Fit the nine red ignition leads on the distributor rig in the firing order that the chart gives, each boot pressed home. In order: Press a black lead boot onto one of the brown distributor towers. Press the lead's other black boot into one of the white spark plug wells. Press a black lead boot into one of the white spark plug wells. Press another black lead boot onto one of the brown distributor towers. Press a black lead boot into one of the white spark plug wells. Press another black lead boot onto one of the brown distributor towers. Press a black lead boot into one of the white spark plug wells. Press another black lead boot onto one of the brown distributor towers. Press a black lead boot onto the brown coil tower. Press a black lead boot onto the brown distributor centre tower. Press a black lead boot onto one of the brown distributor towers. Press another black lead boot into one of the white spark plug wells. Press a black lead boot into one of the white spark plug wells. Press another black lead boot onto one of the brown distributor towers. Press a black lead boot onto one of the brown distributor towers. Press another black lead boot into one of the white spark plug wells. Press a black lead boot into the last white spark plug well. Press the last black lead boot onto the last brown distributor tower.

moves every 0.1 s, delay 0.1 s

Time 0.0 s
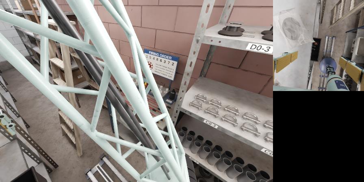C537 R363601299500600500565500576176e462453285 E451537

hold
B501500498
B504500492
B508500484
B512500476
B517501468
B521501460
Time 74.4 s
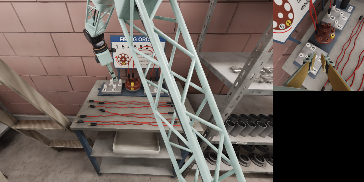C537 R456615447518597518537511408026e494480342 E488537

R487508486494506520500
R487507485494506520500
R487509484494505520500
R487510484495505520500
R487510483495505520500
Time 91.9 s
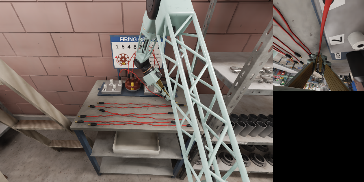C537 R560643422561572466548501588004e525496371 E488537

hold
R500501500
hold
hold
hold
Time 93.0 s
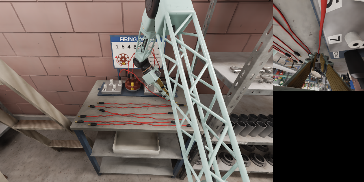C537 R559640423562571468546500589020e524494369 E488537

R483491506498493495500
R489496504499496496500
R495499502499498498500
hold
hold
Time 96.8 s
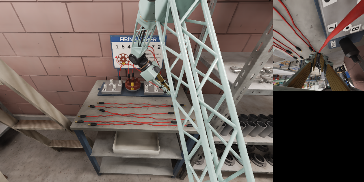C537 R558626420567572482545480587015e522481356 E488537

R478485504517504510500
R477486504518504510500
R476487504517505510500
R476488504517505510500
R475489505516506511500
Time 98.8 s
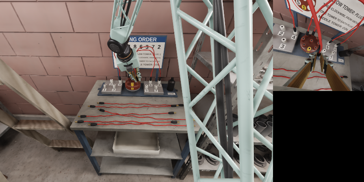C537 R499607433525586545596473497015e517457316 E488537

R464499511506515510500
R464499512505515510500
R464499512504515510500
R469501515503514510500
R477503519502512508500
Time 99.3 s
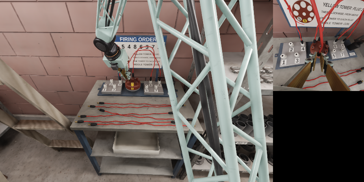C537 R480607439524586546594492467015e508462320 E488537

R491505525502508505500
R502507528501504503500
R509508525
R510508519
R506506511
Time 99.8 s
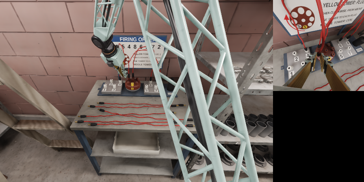C537 R476609451523587543589499454015e504468330 E488537

R503504505
R502502502
hold
R500500500
hold
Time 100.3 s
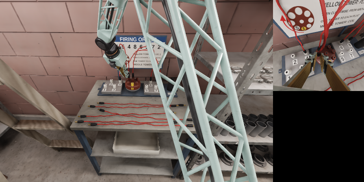C537 R478612455523587545589500455015e505469333 E488537

hold
R500504500501499501500
R500508500
R501511500502499501500
R501511500
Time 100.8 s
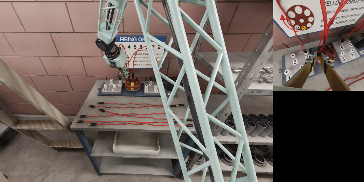C537 R477613455522586546590501456015e505470333 E488537

R500507500
hold
hold
hold
hold
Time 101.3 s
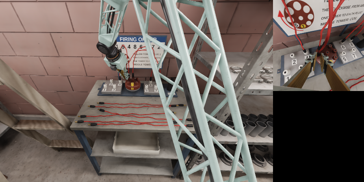C537 R478616454521586547590502456015e504470333 E488537

R500507500
R500513500
R500517500
R500515500
R500515500
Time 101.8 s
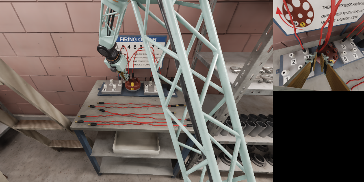C537 R478619455521585548590502456015e503471335 E488537

R500510500497500501500
R500504500
R500499500
R500498500
hold
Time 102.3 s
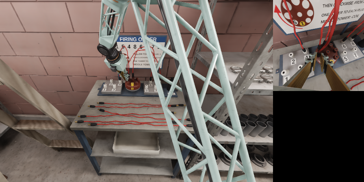C537 R478619454521586546590502456015e504471335 E488537

hold
R499499499500500500510
R499499499500500500507
R499498497
R498497495
R494492488
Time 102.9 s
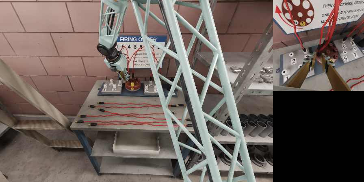C537 R477618454521586546590502456024e504471335 E488537

R491488480
R488486472499501502500
R486489469497503504500
R486496470495506507500
R486502474492508510500
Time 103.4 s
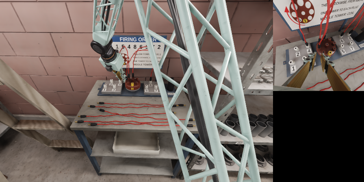C537 R472612441519588545588505454023e504466326 E488537

R486506476490509513500
R487508478490510514500
R487508479490510514500
R487509480490510515500
R487509481489510515500
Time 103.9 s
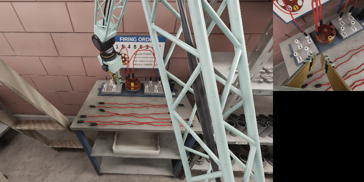C537 R465615430507595531578514439023e507463323 E488537

R488508482489510515500
R487509482490510515500
R487509483490510516503
R487509484490510516500
R488509485490510516500
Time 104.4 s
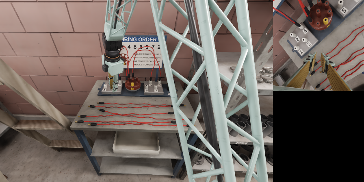C537 R458620420485598515559521422025e511463325 E488537

R487509484490510515500
R487510486490510515500
R487510487490510515500
R488510487490510516500
R487510488491510516500
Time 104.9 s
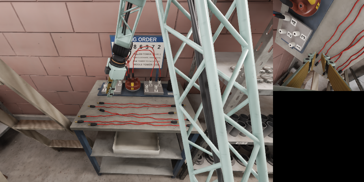C537 R452625413466594506540520410026e515464329 E488537

R488511489491510516500
R487510490491510515500
R488510491491510515500
R487511491491510516500
R488512493491510516500
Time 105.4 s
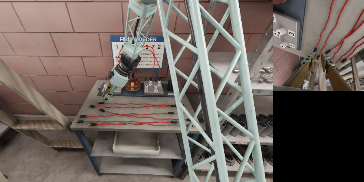C537 R444630406442582500516512402026e518468336 E488537

R489511494492509514500
R490509494493508513500
R493506497495506510500
R497504499496504506500
R499502500498502503500
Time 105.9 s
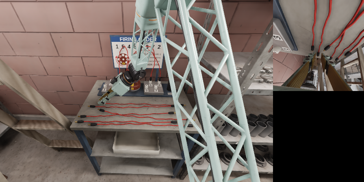C537 R440635403427568501500501400026e519474346 E488537

hold
hold
hold
R494502500500500502500
R488503500500500505500
R477507500500500509500
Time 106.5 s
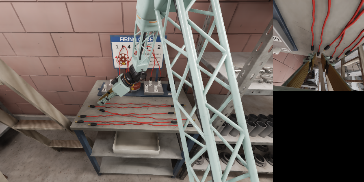C537 R439636403425566501499500400026e519476348 E488537

R471510500500501513500
R470513501500501513500
R475514501501501511500
R483514501500501507500
R490514500
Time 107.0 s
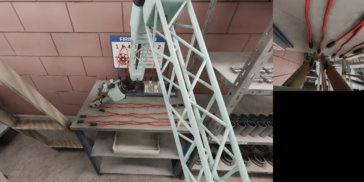C537 R427640403416554501499500400026e512487359 E488537

R496509500
R499505500501500501500
R500502500
hold
hold
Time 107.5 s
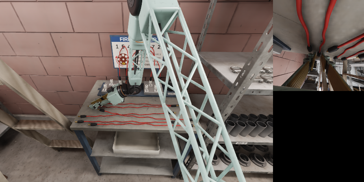C537 R423645403413550502498500400026e510492364 E488537

R500500500500500500474
hold
hold
hold
hold
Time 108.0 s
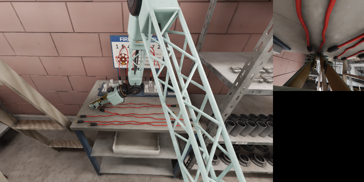C537 R423645403413550502498500400016e510492364 E488537

hold
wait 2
R501497500
R503492500
R505485500501499498500
R507481501502497496500
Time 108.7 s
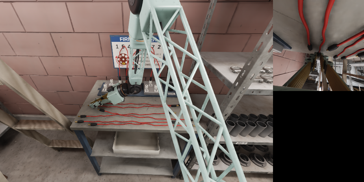C537 R424643403413550502498501400015e510491363 E488537

R508483502505495492500
R508486504507492489500
R507489505509491487500
R508492506509490486500
R507492507510491486500
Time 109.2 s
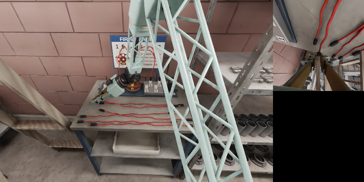C537 R428635405422563498511511401015e513481352 E488537

R507492508510491486500
R508491507510491486500
R508492508510490485500
R507492508510490485500
R507493509510491485500
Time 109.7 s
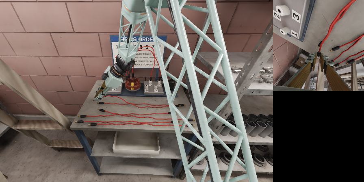C537 R432631409440580498533523408015e512473342 E488537

R507493510510491486500
R508492510511491486500
R508492510510490486500
R508493509510491485500
R508493511510491485500
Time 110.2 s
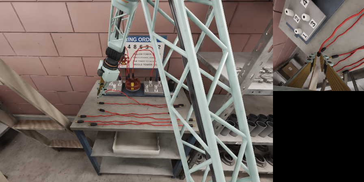C537 R436627414460591505554528421015e509469334 E488537

R507493510511491485500
R507493512511490485500
R507494511510490485500
R508494512510491485500
R508494513511491485500
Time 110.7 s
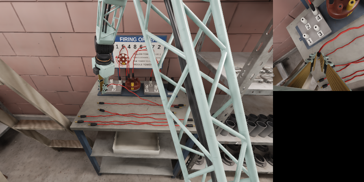C537 R440623420481597516574525437015e504467328 E488537

R509494513511491485500
R508494513511491485500
R508493514511491485500
R508493515511490485500
R509494516511490485500
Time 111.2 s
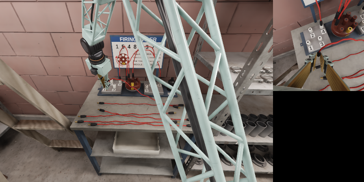C537 R444619428500595532588515455015e498467325 E488537

R508495516510491486500
R508496519510492487500
R509498523508494489500
R510503527506496493500
R510506529503498496500
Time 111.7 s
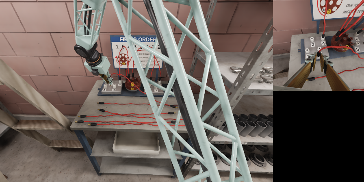C537 R448617439513588546595502470015e494469325 E488537

R509509525
R507509519
R505507510
R502505504
R500503501501500500500
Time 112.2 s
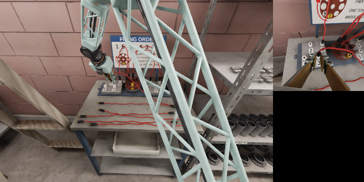C537 R452620449514587548596500471015e493474332 E488537

hold
hold
hold
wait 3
R501501499503500499500
R501502499506500498500
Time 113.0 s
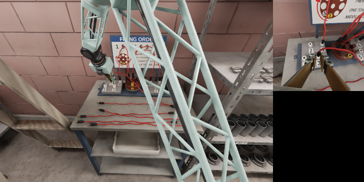C537 R452621449514586548596500471015e492474332 E488537

R501503499508500497500
R500503499508500497500
R499505498
R499505498502501499500
R500507500
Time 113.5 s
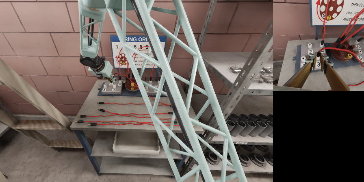C537 R452622448517580557596500472015e490474331 E488537

R500507501
R500507501
R500506500
hold
hold
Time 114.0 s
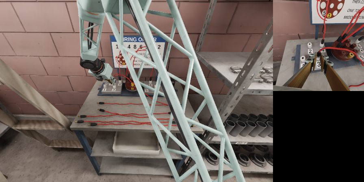C537 R452626448518580558596500471015e488476332 E488537

hold
hold
R500507499
R500512499
R500516499
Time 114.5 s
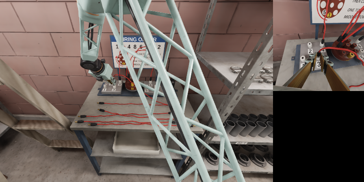C537 R452626449518580558596500471015e488476333 E488537

R500514499
R500514500
R500509499
R501503500
R501498500
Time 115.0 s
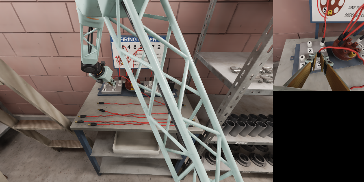C537 R452629448518579559596500471015e486478334 E488537

R501497500
R500497499
hold
hold
hold
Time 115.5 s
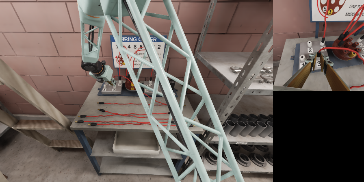C537 R452629448517580558596500471015e487477333 E488537

hold
hold
R500499499500500499510
hold
R499499497
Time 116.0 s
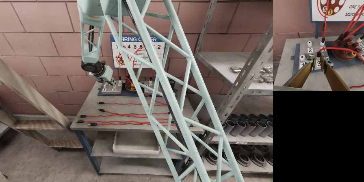C537 R452629448517580558596500471015e487477333 E488537

R498498494500500500500
R496493487
R495487480
R499485473498499499500
R507487471496497498500
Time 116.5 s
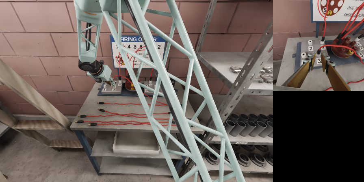C537 R451627444518580558596500471026e487474329 E488537

R520490474492494497500
R534494478488492495500
R544497483485491494500
R547499485484490494500
R547499487484490494500
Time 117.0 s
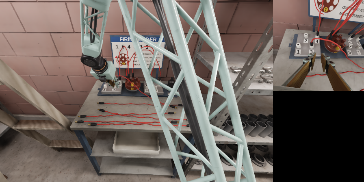C537 R462621431517586549598490483026e498466322 E488537

R547500487484490493500
R545501488484490493500
R544501489484490493500
R542502490484490493500
R542503490484489492500
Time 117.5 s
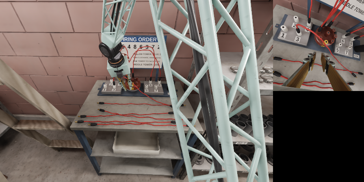C537 R486621424519594529597478507026e511462322 E488537

R541503490485489492500
R539503491485490492500
R538504492485490492500
R537506493485490492500
R536505493485489492500
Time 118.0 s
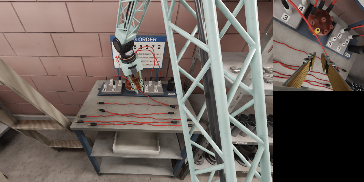C537 R506622419526596509590472533026e518463329 E488537

R534505494485489492500
R533507495485490492500
R532507495485490492500
R531508495485489492500
R530508496486489492500
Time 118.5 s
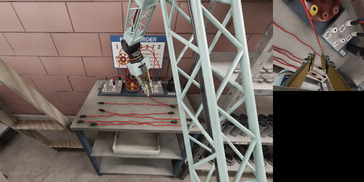C537 R524625416537593491578474557026e520469339 E488537

R529509497486489492500
R528509498485489492500
R526510499485489492500
R525510499486489492500
R524511499486489492500
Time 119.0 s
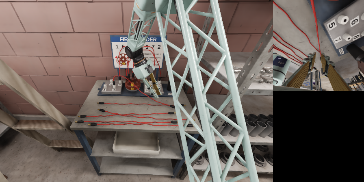C537 R537628414549585478564482575026e520478351 E488537

R523512500486488492500
R520512501486489492500
R517510500488490493500
R512507501492493495500
R508504500495496496500
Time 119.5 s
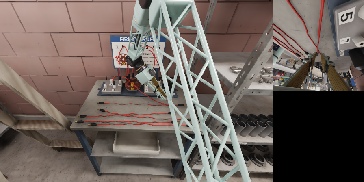C537 R548634414563572470547496588026e517489362 E488537

R503502501
hold
hold
R508502494499501496500
R516505488497502492497
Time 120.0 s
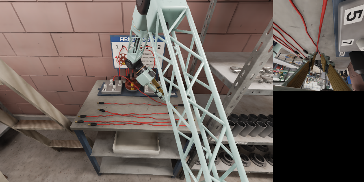C537 R551635414567567468542500591026e516491365 E488537

R523509483494503489500
R525510480493504487500
R521513484495504490500
R514513490497502494500
R508511495
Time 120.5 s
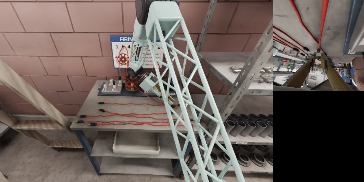C537 R561640406575552460548500588022e516500373 E488537

R504509497
R501505496
R498502494
R496500493
R496500494
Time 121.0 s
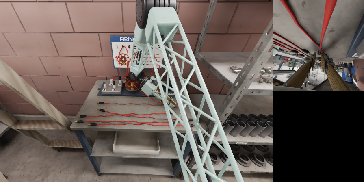C537 R563644404576550459548500588023e516503375 E488537

R498501497500501500500
R500503499
R501504501
R500503501
R500502501
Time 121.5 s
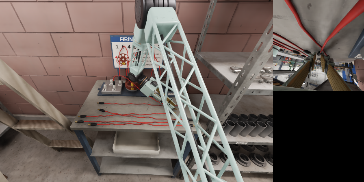C537 R563645402576550458548500588022e515503375 E488537

hold
R500500500500500500477
R500500500
hold
hold
